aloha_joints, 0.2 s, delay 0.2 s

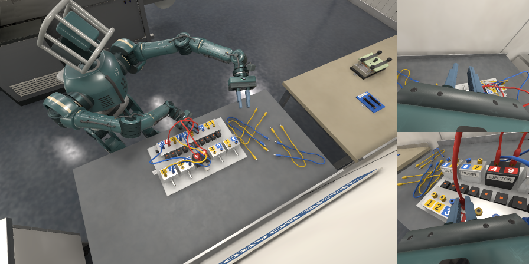R joints 91 -16 -122 82 -148 80 121, 524 133 948, 89 2 -45, 2 -100 0, 11. L joints 109 28 -107 36 -21 56 -59, 726 182 1261, 54 -74 -41, -81 -59 1, 23. Torso joints 427. Base. Camera 814 -380 1955, -24 44 -87, 87 50 1
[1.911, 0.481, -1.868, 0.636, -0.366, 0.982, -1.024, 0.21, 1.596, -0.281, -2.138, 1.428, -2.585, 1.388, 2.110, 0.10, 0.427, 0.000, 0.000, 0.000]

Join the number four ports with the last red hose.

[1.914, 0.485, -1.869, 0.644, -0.367, 0.978, -1.022, 0.21, 1.604, -0.274, -2.126, 1.437, -2.573, 1.386, 2.100, 0.00, 0.428, 0.000, 0.000, 0.000]
